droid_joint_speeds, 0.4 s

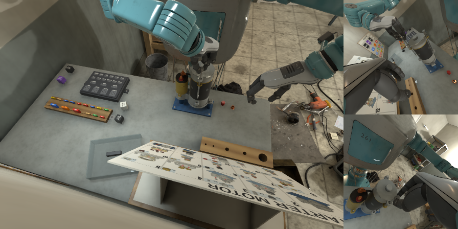R joints 106 2 -85 59 134 -91 -78, 439 59 286, -5 3 -100, -76 64 6, 1, tips 16 35 124, 16 59 125, 7 44 65. L joints 105 60 -87 95 119 -71 -43, 495 249 262, 0 0 -100, -24 97 0, 36, tips 15 -21 124, 24 -72 125, 6 -72 125. Torso joints 290. Base. Camera 847 83 668, -49 -16 -85, -26 97 -4

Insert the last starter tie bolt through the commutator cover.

[-0.10, 0.03, -0.02, 0.07, -0.08, 0.07, -0.02, 1.00, 0.000, 0.000, 0.000, 0.000, 0.000, 0.000, 0.000, 0.000, 0.000, 0.00, 0.00, 0.00, 0.00, 0.00, 0.00, 0.00, 0.62, 0.000, 0.000, 0.000, 0.000, 0.000, 0.000, 0.000, 0.000, 0.000, 0.000, 0.000, 0.000, 0.000]
